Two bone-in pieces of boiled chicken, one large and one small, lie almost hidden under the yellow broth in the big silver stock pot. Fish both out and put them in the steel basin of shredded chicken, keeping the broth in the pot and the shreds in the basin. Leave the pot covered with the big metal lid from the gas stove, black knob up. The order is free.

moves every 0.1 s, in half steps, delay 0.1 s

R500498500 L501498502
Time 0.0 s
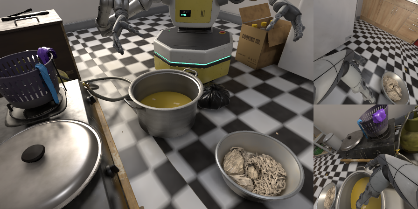C538 R466578482565550443424541449104t509490633i525612635m507613635r489613631e412588585 L631569463459566437409476533104t509510633i525388635m507387635r489387631e704534540

hold
L499500498
L498504496501500502500e503510496
L496508493503502505500e502524495
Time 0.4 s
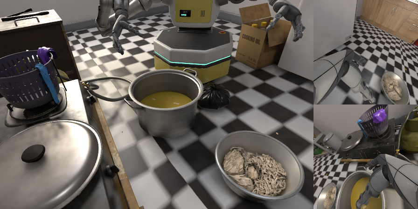C538 R466578482565550443424541449104t509490633i525612635m507613635r489613631e412588585 L631569463459566437409476533104t509510633i525388635m507387635r489387631e704533540

L494512489506502506500e499532487
L491516487506504506500e494536481
L484520484507506508500e495546478
L476524481509508509500e493552470
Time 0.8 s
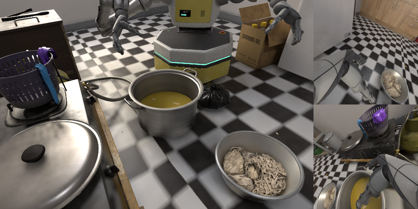C538 R466578482565550443424541449104t509490633i525612635m507613635r489613631e412588585 L629572460455566440411470534104t509510633i525388635m507387635r489387631e704539538

L465528478509512509500e483556461
L453530476511516508500e480562452
L438532475512518509500e470562441
L424530473512522509500e461560433
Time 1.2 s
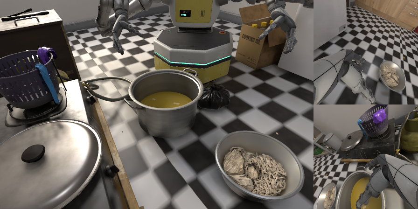C538 R466578482565550443424541449104t509490633i525612635m507613635r489613631e412588585 L621579456446568450416462539104t509510633i525388635m507387635r489387631e701551530

L406528474511528508500e448554421
L390526478511534503500e441548414
L377520483510538501500e428536407
L366516489510542497500e417524402
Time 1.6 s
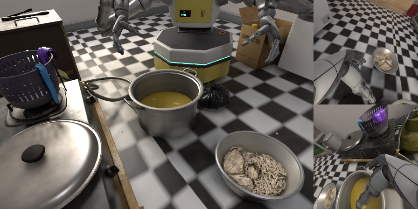C538 R466578482565550443424541450104t509490633i525612635m507613635r489613631e412588585 L599585451435570469427455552104t509510633i525388635m507387635r489387631e691562514

L357512496508546493500e407514401
L351506507503548489500e398498401
L352502517501550486500e389484406
L357496526498550480500e387466411
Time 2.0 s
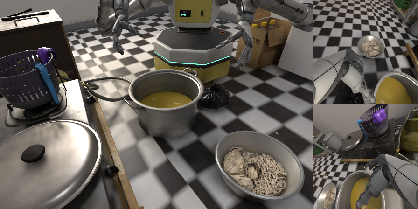C538 R466578482565550443424541450104t509490633i525612635m507613635r489613631e412588585 L569588452434575494444456571104t509510633i525388635m507387635r489387631e671565493

L364494531495548478500e383452420
L376496536493546474500e383444432
L387496539491546471500e380434443
R501498502 L402496538488544470500e383430457
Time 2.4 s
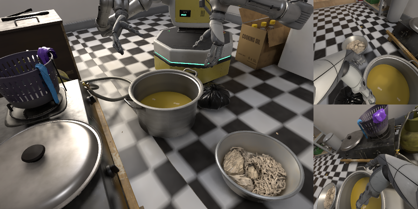C538 R466578482565550443424541450104t509490633i525612635m507613635r489613631e412588585 L542588460450586512465467588104t509510633i525388635m507387635r489387631e646556476

L417496536485538469500e393430467
L430496531484534470500e397428479
L444498526482530471500e409432488
L456496520483526473500e414432497
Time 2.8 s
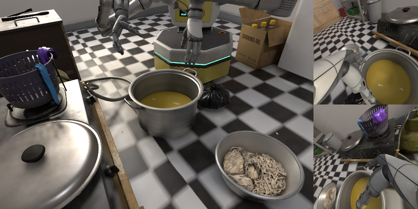C538 R466578482565550443424541449104t509490633i525612635m507613635r489613631e412588585 L527589467474596513485483597104t509510633i525388635m507387635r489387631e623541469

L467496514484522475500e424440503
L474494510486518478500e435450506
L482494508488514482500e449458507
L487494505490510485500e463464507
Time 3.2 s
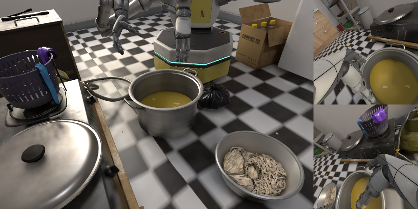C538 R466578482565550443424541449104t509490633i525612635m507613635r489613631e412588585 L520588469494600505498495600104t509510633i525388635m507387635r489387631e608528469

L492496502492506490500e473478505
L496498500495502496500
hold
hold
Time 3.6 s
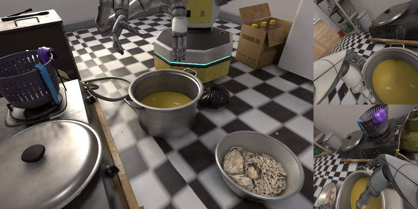C538 R466578482565550443424541449104t509490633i525612635m507613635r489613631e412588585 L519588469500600500502500600104t509510633i525388635m507387635r489387631e602522470

hold
hold
L503496501
hold
hold
L501498502
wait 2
R501500502 L500500500
R501510502e501512502 L500510500e500512500
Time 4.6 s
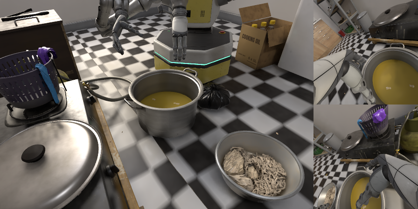C538 R466578482565550443424541449104t509490633i525612635m507613635r489613631e412588585 L519588470500600500502500600104t509510633i525388635m507387635r489387631e602522470

R500526500e500530500 L503526501e500528500
R500540500e502544499 L503540501e500544500
R502542499e500546500 L500544500e500546500
R503536501e499540498 L500536500e498542501
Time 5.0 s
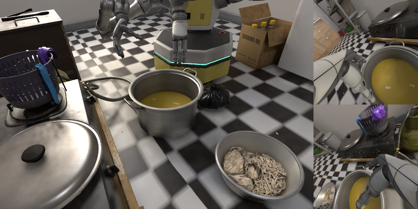C538 R466584482565550443424541449104t509490633i525612635m507613635r489613631e412594585 L519593470500600500502500600104t509510633i525388635m507387635r489387631e602527470

R501522502e499528498 L501522502e500528500
hold
hold
hold
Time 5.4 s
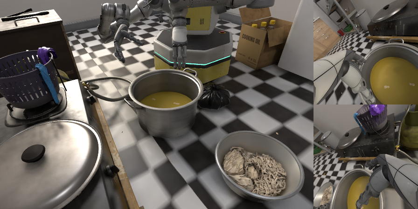C538 R466589482565550443424541449104t509490633i525612635m507613635r489613631e412599585 L519598470500600500502500600104t509510633i525388635m507387635r489387631e602533470

hold
hold
L495508491504498500500
L489520483512494500500
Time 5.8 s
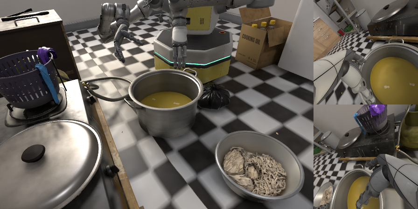C538 R466589482565550443424541449104t509490633i525612635m507613635r489613631e412599585 L519598470500600500502500600104t509510633i525388635m507387635r489387631e602533470

L482534476516490500500
L481544474519488501500
L483556473517488502500
L486566478514492501500
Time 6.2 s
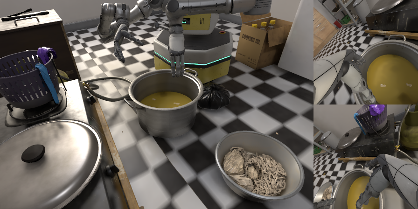C538 R466589482565550443424541449104t509490633i525612635m507613635r489613631e412599585 L515606465500599513494487599104t509510633i525388635m507387635r489387631e599539469

L489572483
L492576490
L498574496
L500566500
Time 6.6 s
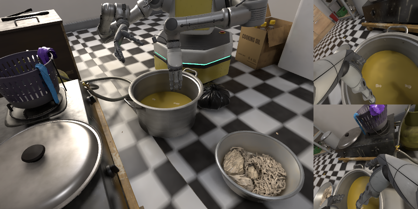C538 R466589482565550443424541449104t509490633i525612635m507613635r489613631e412599585 L513622462499598518492482598104t509510633i525388635m507387635r489387631e596549469

L503552501
L503536501
L503516501
L501504502
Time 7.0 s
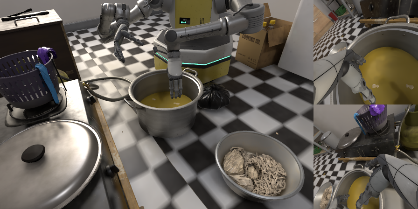C538 R466589482565550443424541449104t509490633i525612635m507613635r489613631e412599585 L513632462499598517492483598104t509510633i525388635m507387635r489387631e596555469

hold
hold
L502516504501504497500
L507538508501508493500
L508554511500512488500
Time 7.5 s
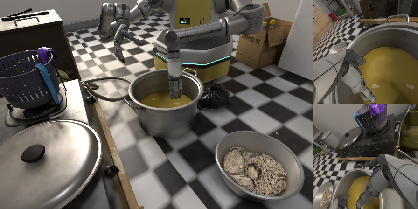C538 R466589482565550443424541449104t509490633i525612635m507613635r489613631e412599585 L514633462500599517493483598104t509510633i525388635m507387635r489387631e595556469

L511556512499514487500
L510558510499514487500
L511560512500514488500
L508560511499512489500
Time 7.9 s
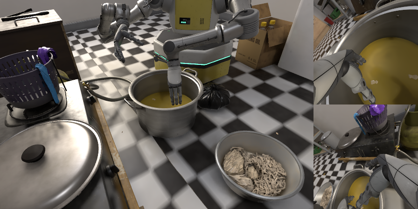C538 R466589482565550443424541449104t509490633i525612635m507613635r489613631e412599585 L516645465511598517500483599104t509510633i525388635m507387635r489387631e592561470

L508558510499512489500e482540510
L506554506
L504552503
L501548502
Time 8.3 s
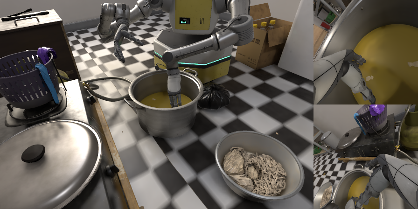C538 R466589482565550443424541449104t509490633i525612635m507613635r489613631e412599585 L518658466519597516507482598104t509510633i525388635m507387635r489387631e589569472

L501544502
L500538500
L500532500
L500520500
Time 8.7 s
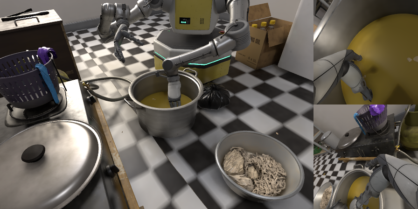C538 R466589482565550443424541449104t509490633i525612635m507613635r489613631e412599585 L518668467519597516507482598104t509510633i525388635m507387635r489387631e588575473

hold
hold
hold
Lt500497501i500503501m500503500r500504500
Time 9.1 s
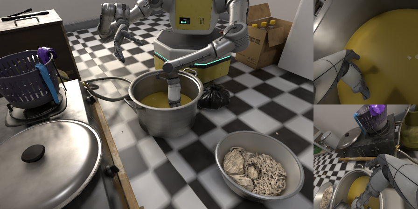C538 R466589482565550443424541449104t509490633i525612635m507613635r489613631e412599585 L518670467519597516507483598104t509510633i525388635m507387635r489387631e587576474

Lt501495501i500505501m500505500r500505500
Lm500505500r500505500
Lt501496500i500503500m500505500r500505500
Lt501497499i500503499m500505500r500505500
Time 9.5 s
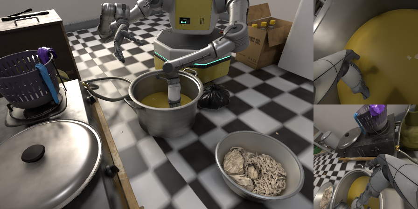C538 R466589482565550443424541449104t509490633i525612635m507613635r489613631e412599585 L518670467519597516507483598097t509505634i525393636m506392635r489392631e587576474

Lt501497500m500505500r500505500
Lt500501500i500504500m500501500r500505500
Lt500491501i500504501m500503500r500505500
Lt501477501i499511502m500507500
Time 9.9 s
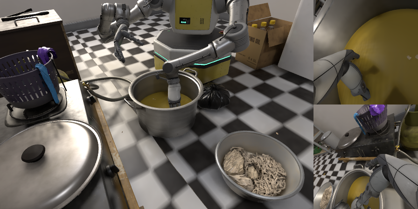C538 R466589482565550443424541449104t509490633i525612635m507613635r489613631e412599585 L518670467519597516507483598093t510504633i525396635m506396635r489398631e587576474

Lt502464499i499518501m500510500
Lt502463498i499520501m500511500
Lt502464498i499520501m500512500r500501500
L499488498t502465498i499521501m500512500r500502500
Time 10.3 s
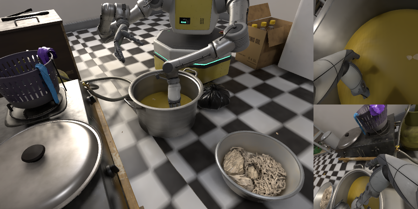C538 R466589482565550443424541449104t509490633i525612635m507613635r489613631e412599585 L518670467519597516507483598086t511498634i525397636m507397635r489401631e587576474

L498470496t502466497
L495450496t502466497
L493438495t502467497
L492430493t502467497m499512500r500505500
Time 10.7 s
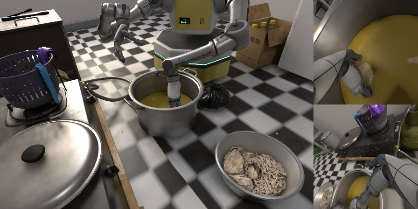C538 R466589482565550443424541449104t509490633i525612635m507613635r489613631e412599585 L517665466519597516507483598083t511496634i526397636m507397635r489402631e588573473

L491428496t502467497
L492422493t502467496r500505500
L489410492t502467496m500512499r500505500
L489400492t502467497e502448495
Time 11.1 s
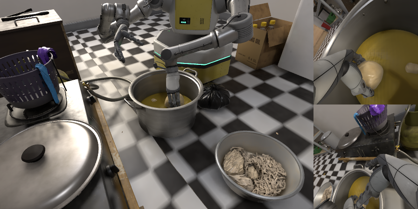C538 R466589482565550443424541449104t509490633i525612635m507613635r489613631e412599585 L516651465518597516507483598083t511496634i526397636m506397636r489403631e588564471

L489396492t502467497e503448496
L489394492t502467497e501446497
L489392492t502466497r500504500
L489400492t502466497
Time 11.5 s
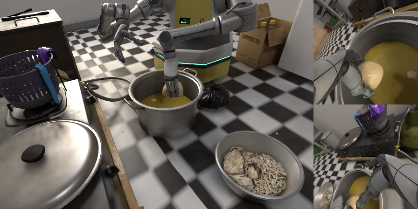C538 R466589482565550443424541449104t509490633i525612635m507613635r489613631e412599585 L513630463518597516507483598083t511496634i526397636m507398635r489403631e589552470

L489408492t502466497
L491424496t502466497
L495446496t502466497
L498466496t502466497
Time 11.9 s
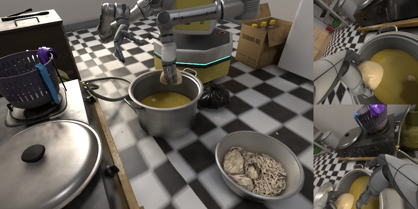C538 R466589482565550443424541449104t509490633i525612635m507613635r489613631e412599585 L511612462518597516507483598083t511496634i526397636m507398635r489403631e589541471

Lt502466497
Lt502466497
Lt502466497
Lt502466497
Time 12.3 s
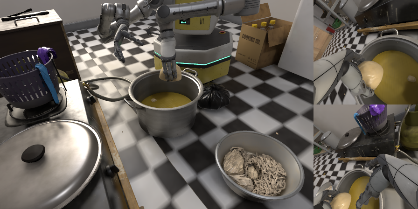C538 R466589482565550443424541449104t509490633i525612635m507613635r489613631e412599585 L511608462519597516507483598083t511496634i526397636m507398635r489403631e589539471

Lt502466497
Lt502466497
Lt502466497
Lt502466497
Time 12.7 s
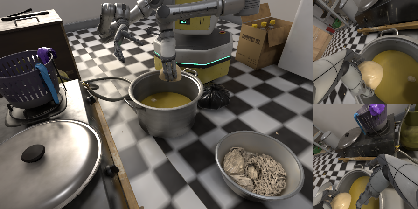C538 R466589482565550443424541449104t509490633i525612635m507613635r489613631e412599585 L511608462519597516507483598083t511496634i526397636m507398635r489403631e589539471

Lt502466497
Lt502466497
Lt502466497
Lt502466497
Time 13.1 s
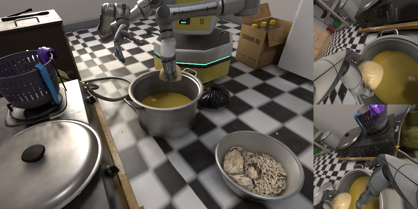C538 R466589482565550443424541449104t509490633i525612635m507613635r489613631e412599585 L511608462519597516507483598083t511496634i526397636m507398635r489403631e589539471

Lt502466497
Lt502466497
Lt502466497
Lt502466497
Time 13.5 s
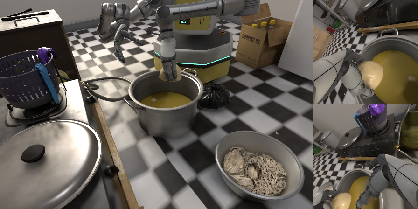C538 R466589482565550443424541449104t509490633i525612635m507613635r489613631e412599585 L511608462519597516507483598083t511496634i526397636m507398635r489403631e589539471

Lt502466497
Lt502466497
Lt502466497
Lt502466497
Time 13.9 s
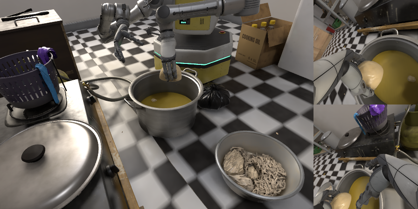C538 R466589482565550443424541449104t509490633i525612635m507613635r489613631e412599585 L511608462519597516507483598083t511496634i526397636m507398635r489403631e589539471

Lt502466497
Lt502466497
Lt502466497
Lt502466497
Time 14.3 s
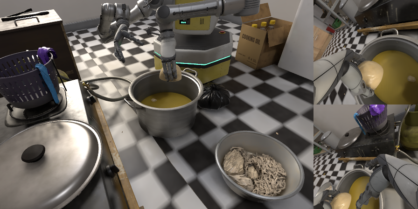C538 R466589482565550443424541449104t509490633i525612635m507613635r489613631e412599585 L511608462519597516507483598083t511496634i526397636m507398635r489403631e589539471

Lt502466497
Lt502466497
Lt502466497
Lt502466497
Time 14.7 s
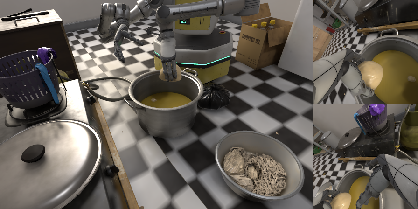C538 R466589482565550443424541449104t509490633i525612635m507613635r489613631e412599585 L511608462519597516507483598083t511496634i526397636m507398635r489403631e589539471

Lt502466497
Lt502466497
Lt502466497
Lt502466497
